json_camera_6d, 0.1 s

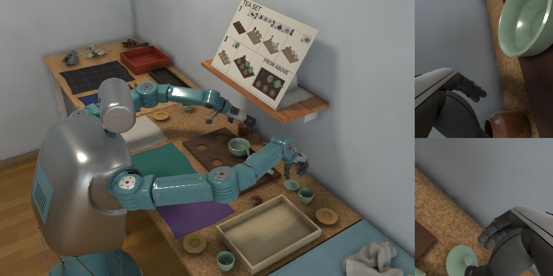R 342 145 1567, -1 81 59, 85 -30 43, 41, tips 15 19 124, 21 75 125, 4 75 125. L 158 -69 1827, 25 33 91, -93 -18 31, 83, tips 15 2 124, 21 -95 127, 4 -96 125. Base. Camera 1098, 1 -81 -59
{"right": {"position": [0.342, 0.145, 1.567], "rotation": [-0.527, -0.501, 0.686, 0.850, -0.303, 0.431], "gripper": 0.041, "thumb": [0.015, 0.019, 0.124], "index": [0.021, 0.075, 0.125], "middle": [0.004, 0.075, 0.125]}, "left": {"position": [0.158, -0.069, 1.827], "rotation": [-0.265, 0.928, -0.260, -0.932, -0.178, 0.314], "gripper": 0.083, "thumb": [0.015, 0.002, 0.124], "index": [0.021, -0.095, 0.127], "middle": [0.004, -0.096, 0.125]}, "base": [0.000, 0.000, 0.000]}

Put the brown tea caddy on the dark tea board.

{"right": {"position": [0.342, 0.145, 1.568], "rotation": [-0.527, -0.502, 0.686, 0.850, -0.303, 0.431], "gripper": 0.041, "thumb": [0.015, 0.019, 0.124], "index": [0.021, 0.076, 0.125], "middle": [0.004, 0.075, 0.125]}, "left": {"position": [0.158, -0.070, 1.830], "rotation": [-0.271, 0.931, -0.243, -0.927, -0.185, 0.326], "gripper": 0.079, "thumb": [0.015, -0.006, 0.125], "index": [0.021, -0.099, 0.126], "middle": [0.004, -0.093, 0.125]}, "base": [0.000, 0.000, 0.000]}
